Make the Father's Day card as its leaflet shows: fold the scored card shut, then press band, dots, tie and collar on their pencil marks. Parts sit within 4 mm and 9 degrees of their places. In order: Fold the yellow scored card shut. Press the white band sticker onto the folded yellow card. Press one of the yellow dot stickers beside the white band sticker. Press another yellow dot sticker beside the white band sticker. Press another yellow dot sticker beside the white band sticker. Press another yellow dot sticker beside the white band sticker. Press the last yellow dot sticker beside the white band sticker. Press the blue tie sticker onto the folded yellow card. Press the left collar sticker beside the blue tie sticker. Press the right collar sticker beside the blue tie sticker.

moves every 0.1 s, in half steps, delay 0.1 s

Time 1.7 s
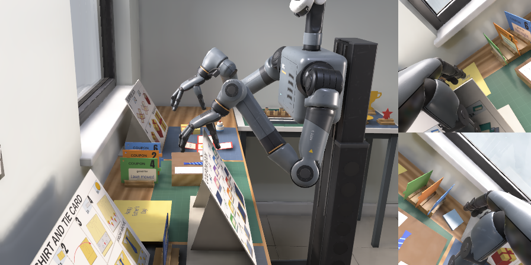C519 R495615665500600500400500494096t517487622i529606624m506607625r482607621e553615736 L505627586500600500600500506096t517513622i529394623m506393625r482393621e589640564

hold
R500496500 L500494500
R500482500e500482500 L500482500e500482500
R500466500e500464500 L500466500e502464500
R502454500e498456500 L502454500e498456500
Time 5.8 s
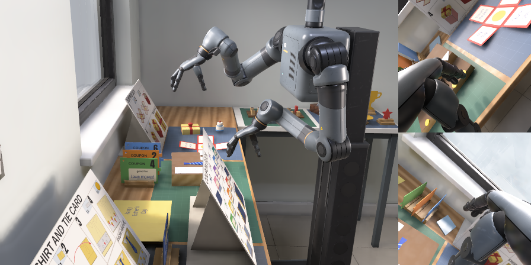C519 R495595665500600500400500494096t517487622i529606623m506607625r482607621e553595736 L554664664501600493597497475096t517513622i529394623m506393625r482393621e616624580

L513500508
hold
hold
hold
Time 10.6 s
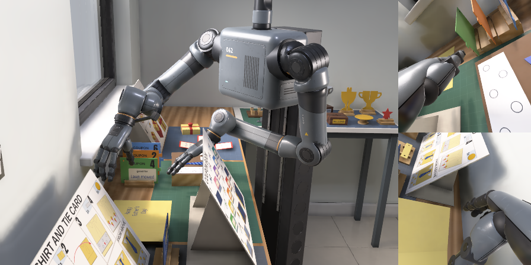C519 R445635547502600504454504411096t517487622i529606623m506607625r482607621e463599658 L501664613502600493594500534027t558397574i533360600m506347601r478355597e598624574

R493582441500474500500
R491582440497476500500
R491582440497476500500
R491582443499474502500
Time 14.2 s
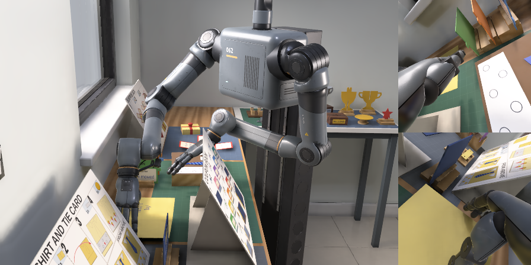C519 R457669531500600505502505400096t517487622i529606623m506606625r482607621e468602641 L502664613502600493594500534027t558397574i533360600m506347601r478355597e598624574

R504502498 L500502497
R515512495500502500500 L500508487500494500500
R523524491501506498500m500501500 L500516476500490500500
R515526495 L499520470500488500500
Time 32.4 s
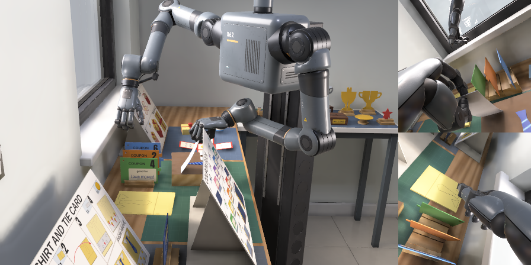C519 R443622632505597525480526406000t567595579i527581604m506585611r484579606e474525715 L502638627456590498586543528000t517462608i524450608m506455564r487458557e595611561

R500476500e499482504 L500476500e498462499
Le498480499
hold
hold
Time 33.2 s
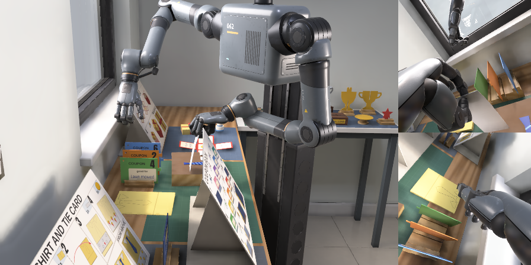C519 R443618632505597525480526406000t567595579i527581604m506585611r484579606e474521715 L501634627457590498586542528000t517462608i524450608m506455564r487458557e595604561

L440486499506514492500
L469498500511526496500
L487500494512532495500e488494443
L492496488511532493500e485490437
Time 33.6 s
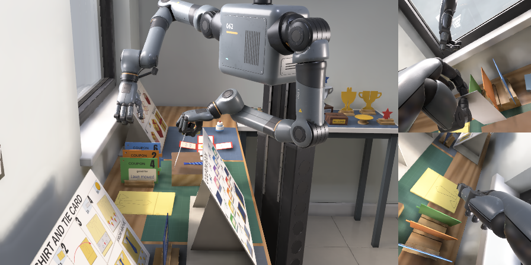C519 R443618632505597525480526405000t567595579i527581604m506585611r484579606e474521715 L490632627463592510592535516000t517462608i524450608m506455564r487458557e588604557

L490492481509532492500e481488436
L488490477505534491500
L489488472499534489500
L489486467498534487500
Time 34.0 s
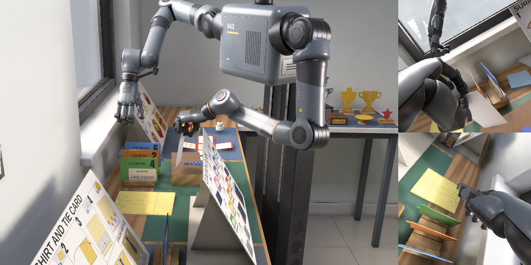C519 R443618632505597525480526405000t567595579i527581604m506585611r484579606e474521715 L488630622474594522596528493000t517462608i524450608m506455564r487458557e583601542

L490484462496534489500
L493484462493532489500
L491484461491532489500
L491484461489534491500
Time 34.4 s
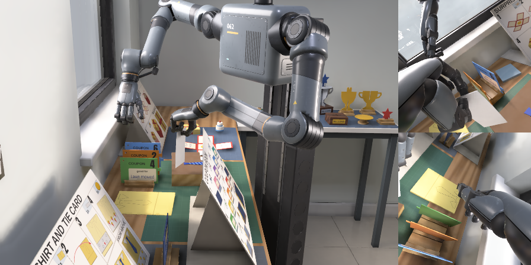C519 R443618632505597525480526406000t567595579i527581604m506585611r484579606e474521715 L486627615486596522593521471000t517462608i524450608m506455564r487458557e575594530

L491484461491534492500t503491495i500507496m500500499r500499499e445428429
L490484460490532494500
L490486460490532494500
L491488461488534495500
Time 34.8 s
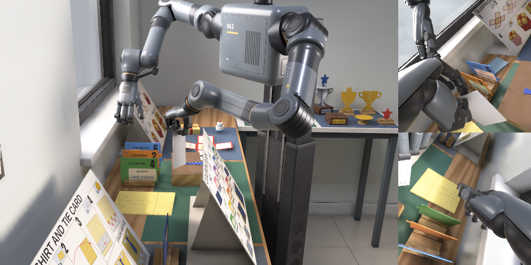C519 R443618632505597525480526406000t567595579i527581604m506585611r484579606e474521715 L484623606495598517584513447000t517462608i524450608m506455563r486457556e564579515

L491490461489534498500
L488490461490532499500
L487492463490532499500
L489494464492534501500
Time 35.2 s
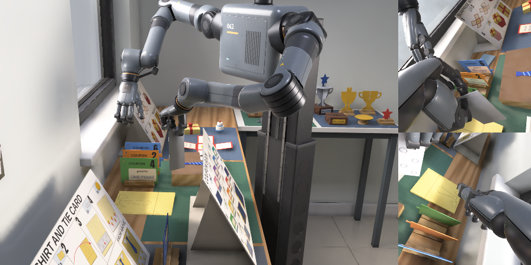C519 R443618632505597525480526406000t567595579i527581604m506585611r484579606e474521715 L482621597499600509567507426000t517462608i524450608m506455563r486457556e555562506

L489496464493534502500
L487498466493534502500
L488504468496536502500
L487506473497536503500e469452505
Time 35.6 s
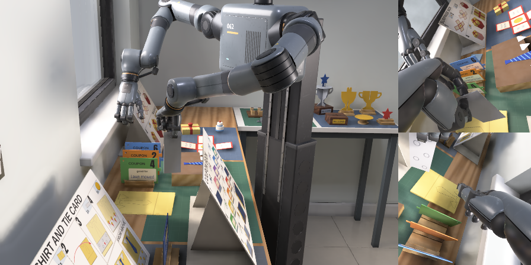C519 R443618632505597525480526406000t567595579i527581604m506585611r484579606e474521715 L479621590499600503545504411000t517462608i524450608m506455563r486457556e548547503

L485510474502534504500
L484518476505534504500
L486530483510534501500
L487544491517530499500
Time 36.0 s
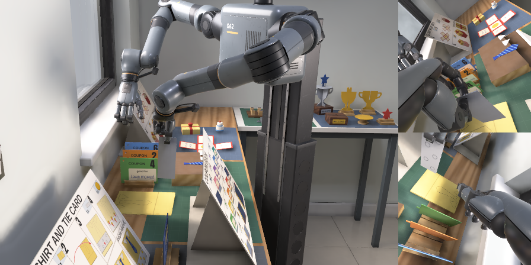C519 R443618632505597525480526405000t567595579i527581604m506585611r484579606e474521715 L476624584497600506521506402000t517462608i524450608m506455563r486457556e543542505

L489558504525516498500
L494570516529500493500e505582531
L500568524528488492500e512574529
L503556524524482494500e520562523
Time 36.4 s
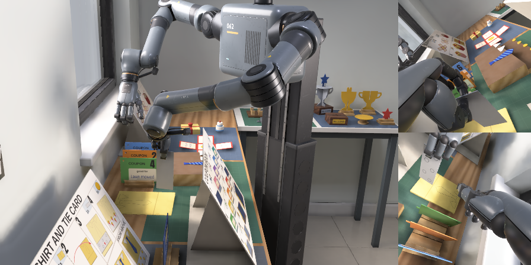C519 R443618632505597525480526406000t567595579i527581604m506585611r484579606e474521715 L474638586501597525514525404000t517462608i524450608m506455563r486457556e543558510

L504532514515486497500e517536511
L503510503
hold
L500500500
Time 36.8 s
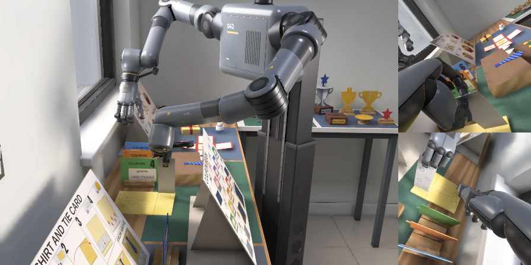C519 R443618632505597525480526406000t567595579i527581604m506585611r484579606e474521715 L475643589501594534521533408000t517462608i524450608m506455563r486457556e546566513

hold
hold
hold
L498500499
hold
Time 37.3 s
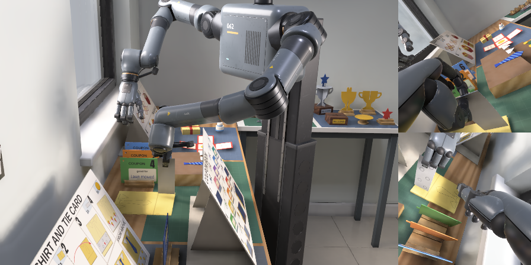C519 R443618632505597525480526406000t567595579i527581604m506585611r484579606e474521715 L474643589501594534521533408000t517462608i524450608m506455563r486457556e546566513

hold
hold
L499520486494500500500
L496540471489500501500
L496546465487500500500
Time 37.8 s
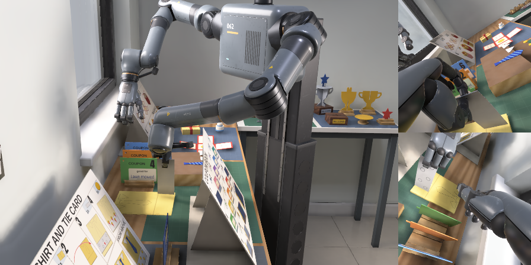C519 R443618632505597525480526405000t567595579i527581604m506585611r484579606e474521715 L474645588501595532521531408000t517462608i524450608m506455563r486457556e545567514

L496546462487500500500
L494546464489500501500
L496542468489500501500
L498526480
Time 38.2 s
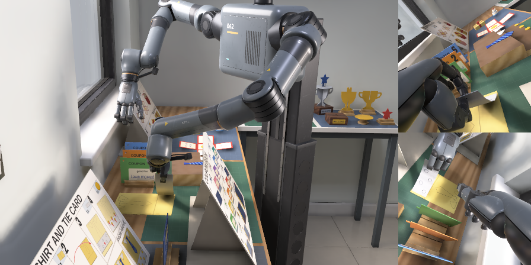C519 R443618632505597525480526406000t567595579i527581604m506585611r484579606e474521715 L473656579501597524521523405000t517462608i524450608m506455563r486457556e545569516

hold
hold
hold
L502500507
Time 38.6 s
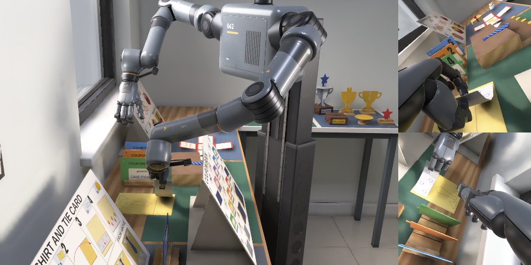C519 R443618632505597525480526406000t567595579i527581604m506585611r484579606e474521715 L473659577501598521521520404000t517462608i524450608m506455563r486457556e544570517

L504502511e496494499
L503512503
L499522492
L499526489
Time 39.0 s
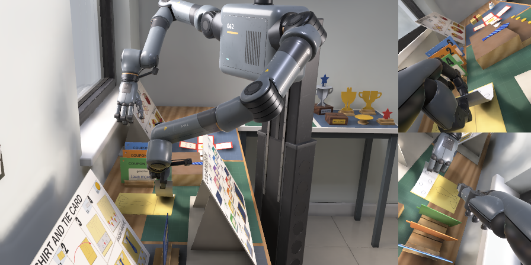C519 R443618632505597525480526406000t567595579i527581604m506585611r484579606e474521715 L473660578501598521521520404000t517462608i524450608m506455563r486457556e544570517

L500526487
L501528490493500502500
L499530492486498501500
L499532489479500500500
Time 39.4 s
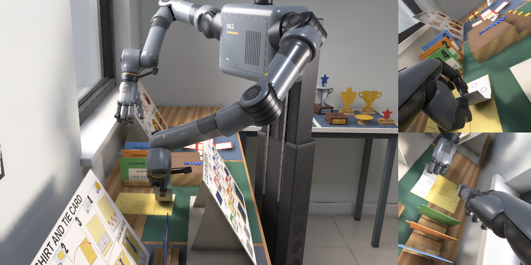C519 R443618632505597525480526406000t567595579i527581604m506585611r484579606e474521715 L473666575500598519521518404000t517462608i524450608m506455563r486457556e543573520

L500534487470500501500
L501534490469500502500e472478505
L500530494473500501500t503493496i500505497
L500518497480500502500t501497499i500502499
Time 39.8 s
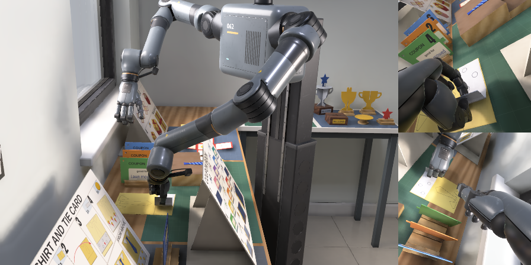C519 R443618632505597525480526406000t567595579i527581604m506585611r484579606e474521715 L473674572500600500521500402000t517462608i524450608m506455563r486457556e539570522

L501508498487500502500t500501500i500499500
L501510496t500502500
L501516496t500503500i500498500
L502520494t500503500i500497500
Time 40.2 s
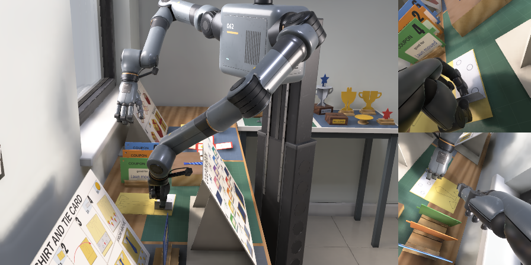C519 R443618632505597525480526406000t567595579i527581604m506585611r484579606e474521715 L473677571499599489522490403000t517463607i524450608m506455563r486457556e536569523

L502522494t500507501i501492500m500500502r500501502
L502518494t500512503i501488500m500501506r500502506
Lt500513504i501492500m500501504r500502507
Lt500510504i500496501m500501508r500502507
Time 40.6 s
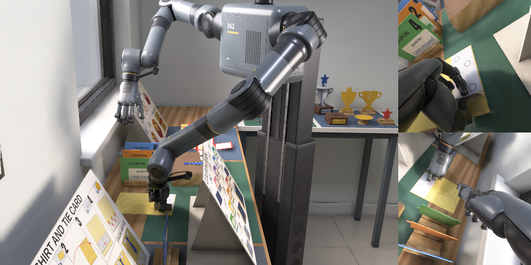C519 R443618632505597525480526405000t567595579i527581604m506585611r484579606e474521715 L472680570499599489522490403002t517468605i525442608m506455565r487458558e536571525

Lt501503501i500498502m500500508r500501506
Lt501499500i500499502m500500506r500500503
L503506497t501500499i500495502
Lt501504500i501488502r500500501
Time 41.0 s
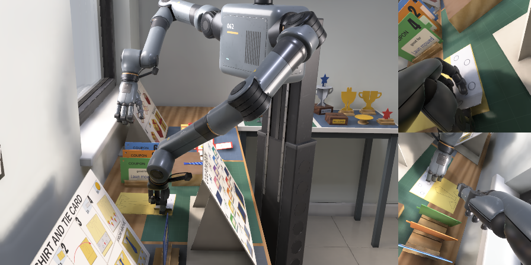C519 R443618632505597525480526406000t567595579i527581604m506585611r484579606e474521715 L472680570499599490521490403009t517475608i525442607m506456574r487460566e536571525

L502508494t501507500i502484502
L504506493t500509500i501483503
L503506490t500509500i501483504
L503506490t500509500i501485504
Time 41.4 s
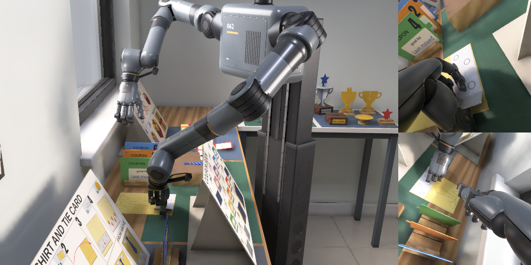C519 R443618632505597525480526405000t567595579i527581604m506585611r484579606e474521715 L473680570499600490521491403015t517477608i526434606m506456574r487460567e537571525

R500500497 L503504487t500509499i501485504
L502506488t500502499i501487504
L502508486t500498500
R497500503 L500508482t500497500i501492504
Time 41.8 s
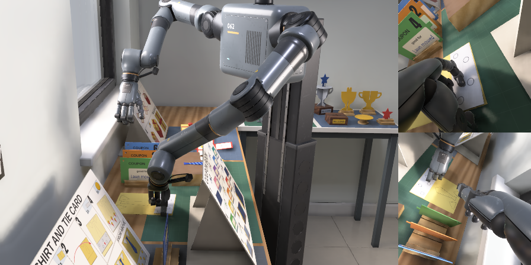C519 R443618632505597525480526405000t567595579i527581604m506585611r484579606e474521715 L473680567499600490522491403029t517485608i527423607m506456574r487460567e537571524

L500508476
L499508473i500498504
L498510477i500501504
Li500505503
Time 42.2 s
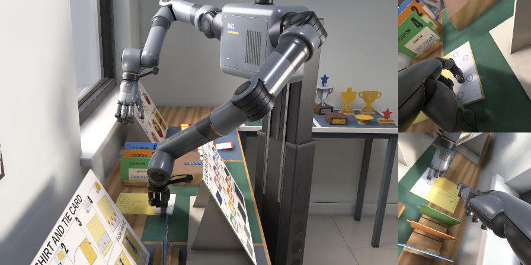C519 R443618633505597525480526405000t567595579i527581604m506585611r484579606e474521715 L473679564499600491521491403030t517483608i528415609m506456574r487460567e539571523

Li499508503
R498502496 L499514486i499509502
Li499510501
Li499509501
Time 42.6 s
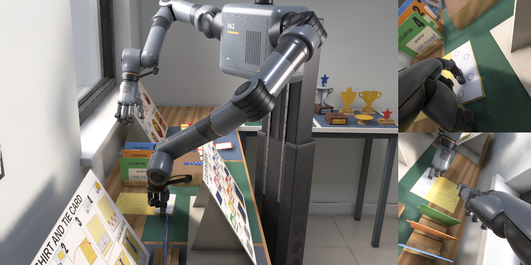C519 R443618632505597525480526405000t567595579i527581604m506585611r484579606e474521715 L473679564499600491521492403028t517482608i527419610m506456574r487460567e539571523

L503514487493500499500i499508500
L503510490484500497500e483482501
L503506490475498495500e471470504
L502504491471498494500i500501501
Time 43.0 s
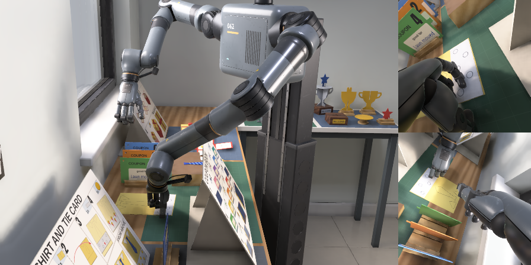C519 R443618632505597525480526406000t567595579i527581604m506585611r484579606e474521715 L473679563500599487522487403024t517482608i526428609m506456574r487460567e537569523

L501504490471500494500i500500501
L501504490471500494500i500499501
R498500499 L502504491471500494500t500498500i500504501
L502508510480500496500t500495500i500505500
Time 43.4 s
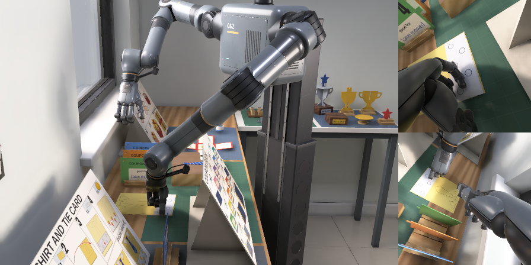C519 R443618632505597525480526405000t567595579i527581604m506585611r484579606e474521715 L473678562504595468521468408024t517482608i526427609m506456574r487460567e530564525

L504512527t500495500
L506514539t500495500i500504500
L505512549
L505510552e485508530
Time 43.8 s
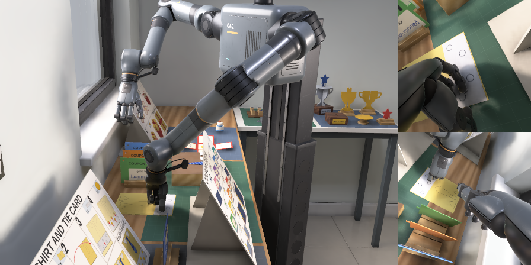C519 R443618632505597525480526406000t567595579i527581604m506585611r484579606e474521715 L472678567506592461521460411013t518477608i525439606m506456574r487460567e527563529

R500500503 L504510554t500498500
L504510554t500498499
L502510549t500499500
L504510532t500498500i501491504
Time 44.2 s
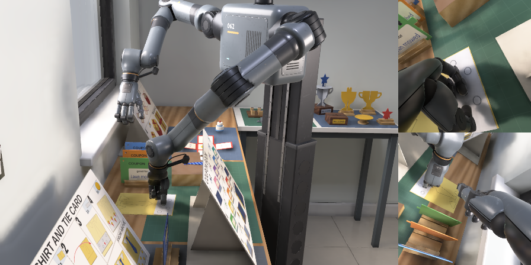C519 R443618632505597525480526405000t567595579i527581604m506585611r484579606e474521715 L473678578506592461521460411008t518474608i525443605m506456574r487460567e525565534

Li501488505
Li501486506
Li501485506
Ri500500501 Li501483506
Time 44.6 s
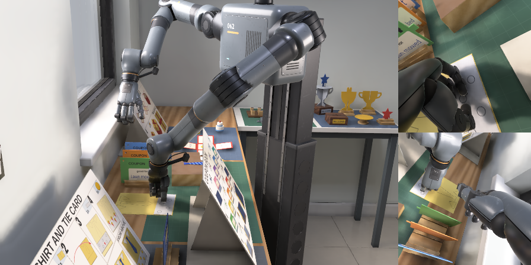C519 R443618632505597525480526406000t567595579i527581604m506585611r484579606e474521715 L473678581506592461521460411006t518472608i525443605m506456574r487460567e524565536

Rt507491506i500503507m500496499r500499500 Li501482506
Rt511463524i501510516m500481492r501489497 Li502482506
Rt494432540i501519518m500468481r502475487 Li502482506
Rt457411538i501520511m500466470r502466469 Li502481506
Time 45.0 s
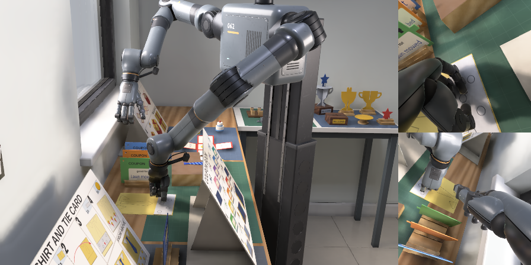C519 R443618632505597525480526406000t574585586i527585613m506579609r484576605e474521715 L473678581506592461521461410008t518472608i525440607m506456574r487460567e524565536

Rt446426522m500478473r502472467 Li502481506
Rt457454505r501486476 Li502481506
Rt480479497m500497493r500495490 Li502481506
Rt488492497m500499497r500499495 Li502481505
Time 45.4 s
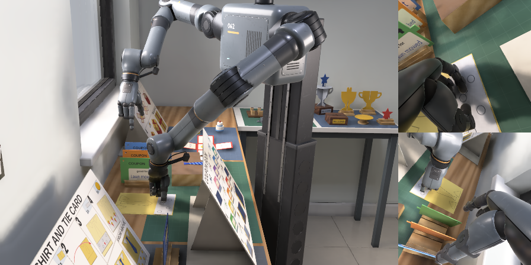C519 R443618632505597525480526406064t528495624i529605624m506545578r487541571e474521715 L473678581506592461521461410009t518472608i525437608m506456574r487460567e524565535

Rt493497499
R495502506499502502500t495502500i499493501 L503508505i502481505
R486500525493510508500t499508502i499487502 L503480505i502481504
R482500543487516515500t500513502i499485499 L504452501
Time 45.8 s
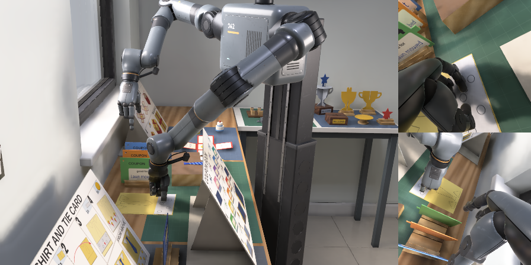C519 R443618632505597525479526406070t517487622i529603624m506544575r487540567e474520715 L473677581506592462521461410011t518472608i526433610m506456574r487460567e524565535

R498510543490506515500t500513501i499488494 L503444484i500501499
R517524536494494510500i499489489 L506450465i499513497
R518534534497490510500i499488486 L507456458i499515497e506458463
R525542529495486506500t499502496i499489490 L505452454i499511497
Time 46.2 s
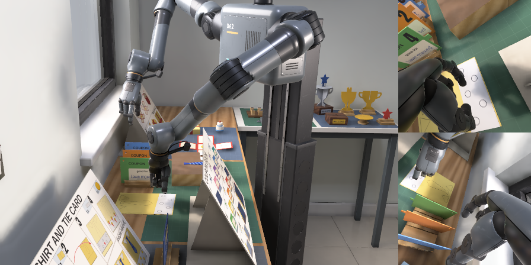C519 R442620641496598518473516405045t517503625i527585619m506544575r487540567e477504711 L474667578506592460521460411016t518473608i527424612m506456574r487460567e525557528

R549554513493482499500t500507491i499490494 L507440443t500500499
R570560494491480492500t500512485i499491499 L509430431501500498500
R580554477489482488500t500510487i499495500 L511426425
R584546466487488484500t500509491i499495500 L512424421503498500500t499500500e541436449
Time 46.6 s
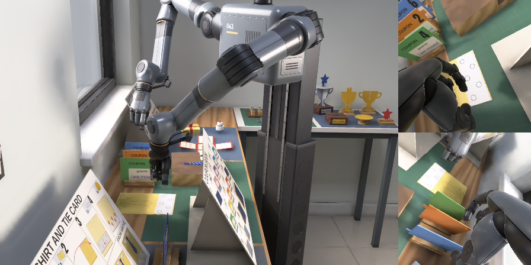C519 R452632643494599512485511402030t517511616i526571609m506544575r487540567e477513715 L475654566505592460521460411010t518472607i526435609m506456574r487460567e529546516

R582538460487492484500t500509497i500496500 L511426423e543438455
R582536457487496484500t500510499 L510426424504500498500e548440459
R582534460487500484500t501503499i500496498 L511426425
R583532461489504485500t500498500i500499500e515574510 L510424424504500498500
